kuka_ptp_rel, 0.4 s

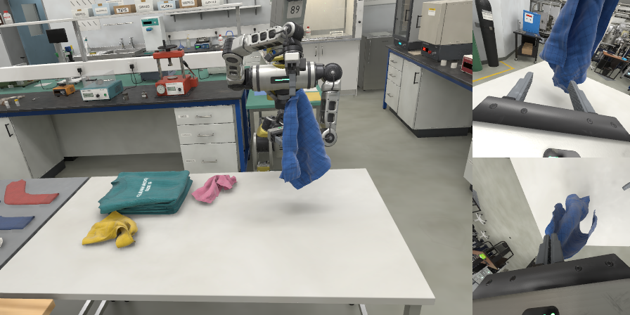R joints 126 -2 -100 56 102 -88 150, 552 28 1261, 45 -3 -89, -89 6 -45, 2. L joints 17 -2 -73 108 -75 -109 67, 381 30 1006, 87 48 -9, 49 -87 0, 70. Torso joints 455. Base. Camera 1708 -7 1571, -90 -14 -42, -11 99 -8

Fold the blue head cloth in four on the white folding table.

R: GRIP(3.0)
